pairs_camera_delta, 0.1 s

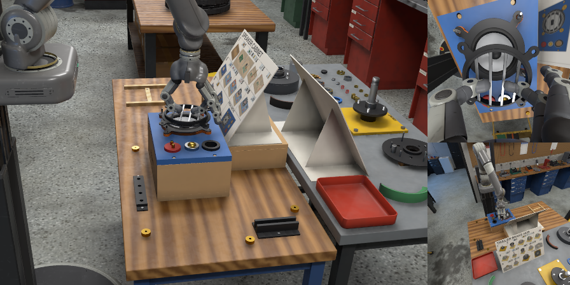R -81 -94 1623, -6 88 46, 100 8 -2, 24, tips 0 -28 159, 30 94 176, 0 19 161, -30 96 176. Base. Camera 1694, 5 -88 -47

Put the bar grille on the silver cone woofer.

position x=-5 y=-13 z=+34 rotation rx=+0.6 ry=-9.5 rz=-4.5 grip=-15 thumb thumb_x=+0 thumb_y=+15 thumb_z=-8 index index_x=+0 index_y=+0 index_z=+0 middle middle_x=+0 middle_y=-20 middle_z=-11 ring ring_x=+0 ring_y=+0 ring_z=+0 | base forward=+0 left=+0 turn_left=+0.0
